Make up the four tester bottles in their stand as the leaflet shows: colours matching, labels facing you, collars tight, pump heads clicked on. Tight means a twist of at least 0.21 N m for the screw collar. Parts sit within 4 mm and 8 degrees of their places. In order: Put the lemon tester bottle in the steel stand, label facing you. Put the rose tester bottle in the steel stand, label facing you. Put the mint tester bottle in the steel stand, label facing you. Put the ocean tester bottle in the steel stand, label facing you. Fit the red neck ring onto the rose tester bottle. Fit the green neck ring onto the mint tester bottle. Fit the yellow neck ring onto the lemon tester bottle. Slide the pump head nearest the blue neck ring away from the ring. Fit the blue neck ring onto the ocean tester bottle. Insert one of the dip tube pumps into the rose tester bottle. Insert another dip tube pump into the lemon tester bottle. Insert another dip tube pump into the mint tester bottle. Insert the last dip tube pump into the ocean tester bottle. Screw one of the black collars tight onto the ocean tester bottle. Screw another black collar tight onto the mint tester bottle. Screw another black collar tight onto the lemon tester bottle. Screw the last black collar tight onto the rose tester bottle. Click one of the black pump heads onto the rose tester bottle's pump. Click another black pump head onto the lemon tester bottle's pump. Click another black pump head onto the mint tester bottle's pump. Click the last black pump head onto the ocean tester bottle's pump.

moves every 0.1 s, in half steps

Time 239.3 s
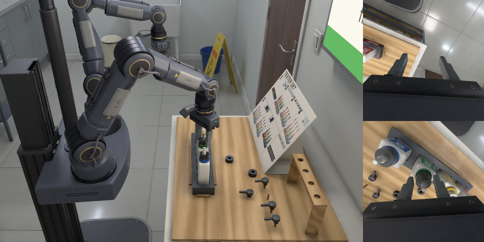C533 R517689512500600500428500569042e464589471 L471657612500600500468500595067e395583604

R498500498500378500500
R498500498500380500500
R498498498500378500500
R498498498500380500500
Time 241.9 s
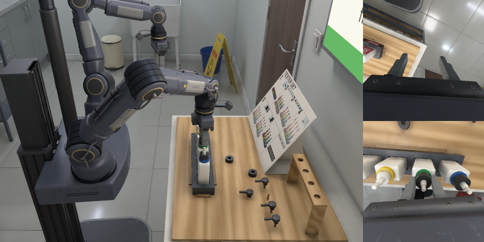C533 R517690511500600500512500401032e473598455 L471657612500600500468500595067e395583604

R498498500500568500500
R498498500500594500500
R498498500500608500500
R498500500500614498500
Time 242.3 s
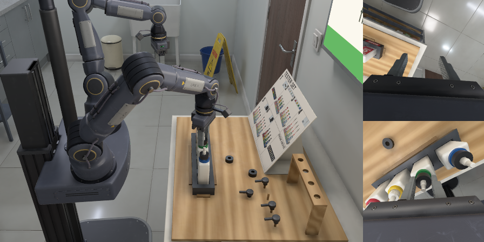C533 R517690512500600500445499416032e471596459 L471657612500600500468500595067e395583604

R498500500500618498500
R498498498500614498500
R500498498502614500500
R500498498502616500500
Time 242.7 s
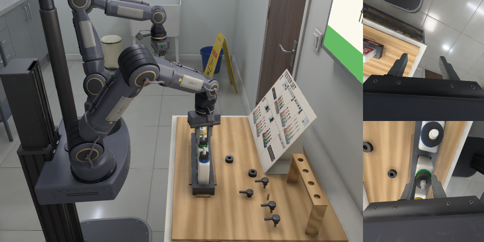C533 R517690512499600500401499485032e468593464 L471657612500600500468500595067e395583604

R500498500500616498500
R500500500498616498500
R500500500500616498500
R500500498500616498500
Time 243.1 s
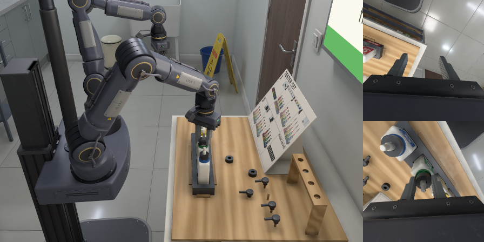C533 R517690512500600500423500564032e465590469 L471657612500600500468500595067e395583604

R498498498500616498500
R498498498500616500500
R498500498500616500500
R499500496500616500500
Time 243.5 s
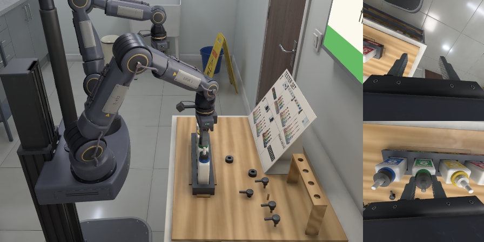C533 R517690512500600500496500600032e462588475 L471657612500600500468500595067e395583604

R498500498500614500500
R498500498500616500500
R498498498500614500500
R498498498500616500500
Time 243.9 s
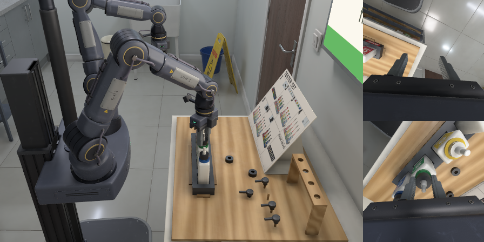C533 R517690512500600500572500569032e459587481 L471657612500600500468500595067e395583604

R498500498500608500500
R498500498500598500500
R498500498500586500500
R498498498500572500500
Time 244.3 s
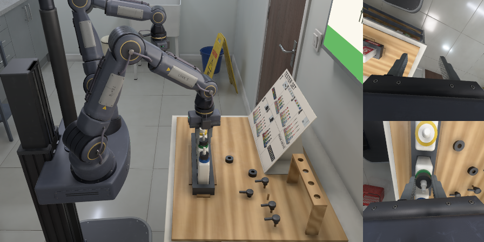C533 R517690512500600500600500508032e457586488 L471657612500600500468500595067e395583604

R498498498500560500500
R498498498500548500500
R498500498500538500500
R498500498500532500500
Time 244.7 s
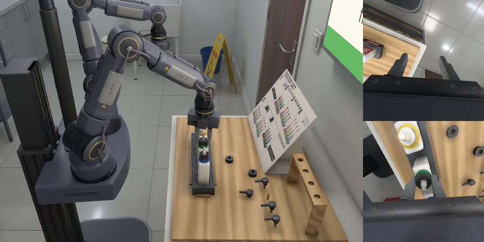C533 R517690512501600500597499475032e455586491 L471657612500600500468500595067e395583604

R498500498500526500500
R498500498500522502500
R498500498500516502500
R498500498500510500500
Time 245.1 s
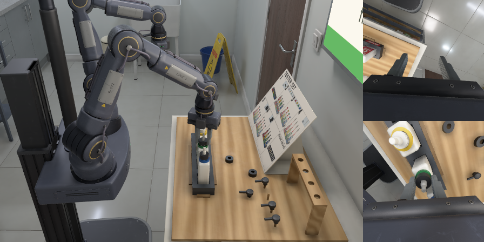C533 R517690512500600500593500462033e455587493 L471657612500600500468500595067e395583604

hold
R498498498500504500500
R500498498500506500500
hold
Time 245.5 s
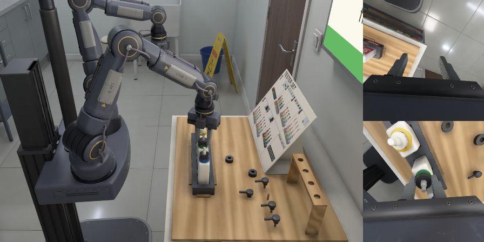C533 R517690512500600500592500460032e455587494 L471657612500600500468500595067e395583604

hold
hold
R498498498500512500500
R498498498500520500500
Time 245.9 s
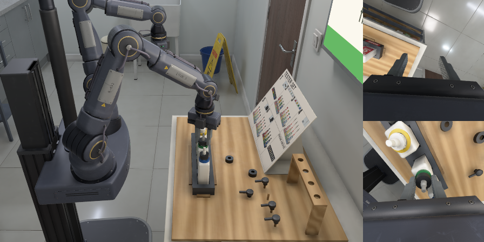C533 R517690512500600500590500456033e455587494 L471657612500600500468500595067e395583604

R498498498500516500500
hold
hold
R498500498502514500500
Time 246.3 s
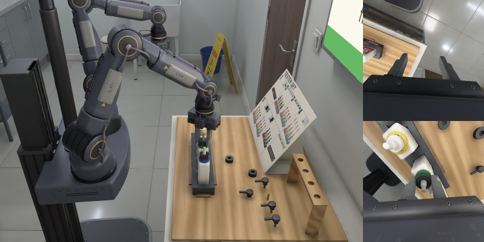C533 R517690512500600500587500451032e454587495 L471657612500600500468500595067e395583604

R498500498502526500500
R498498498500520500500
hold
R500498498
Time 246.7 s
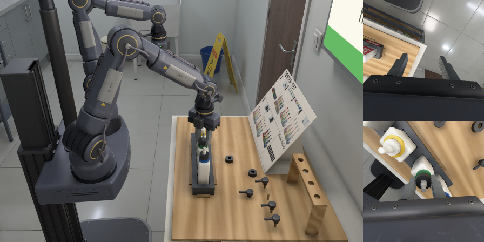C533 R517690512500600500582500442032e454587496 L471657612500600500468500595067e395583604

hold
hold
R498498498500502498500
hold
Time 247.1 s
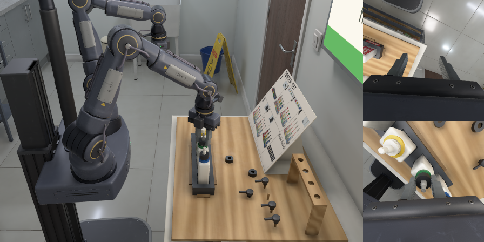C533 R517690512500600500581500442032e454587496 L471657612500600500468500595067e395583604

hold
R500498498500512500500
R500498498500520500500
R500498498500518500500
